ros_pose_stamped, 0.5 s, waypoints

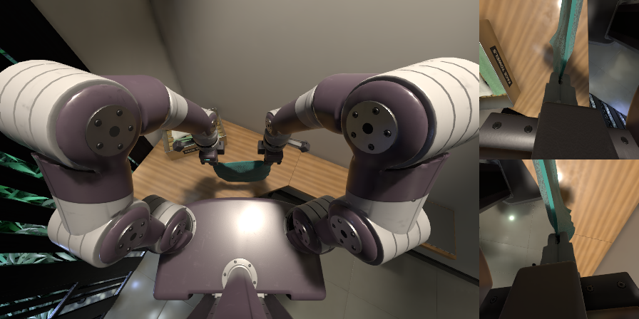R 290 -102 1093, 1 0 -100, 100 -1 1, 4. L 289 94 1093, 1 -1 -100, -100 2 -1, 4. Base. Head 0 63. Camera 5 0 1665, 45 0 -89, 0 -100 0
right_pose: {position: {x: 0.2901, y: -0.1018, z: 1.0930}, orientation: {x: 0.710, y: 0.704, z: 0.003, w: 0.003}}
right_gripper: {position: 0.0044}
left_pose: {position: {x: 0.2894, y: 0.0935, z: 1.0926}, orientation: {x: -0.702, y: 0.713, z: -0.005, w: 0.001}}
left_gripper: {position: 0.0040}
base: {forward: 0.0000, left: 0.0000, turn_left: 0.000}
head: {pan: 0.003, tilt: 1.098}

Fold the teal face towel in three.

right_pose: {position: {x: 0.2896, y: -0.1012, z: 1.0933}, orientation: {x: 0.710, y: 0.705, z: 0.004, w: 0.003}}
right_gripper: {position: 0.0018}
left_pose: {position: {x: 0.2889, y: 0.0941, z: 1.0928}, orientation: {x: -0.705, y: 0.709, z: -0.002, w: 0.003}}
left_gripper: {position: 0.0000}
base: {forward: -0.0134, left: 0.0479, turn_left: 0.257}
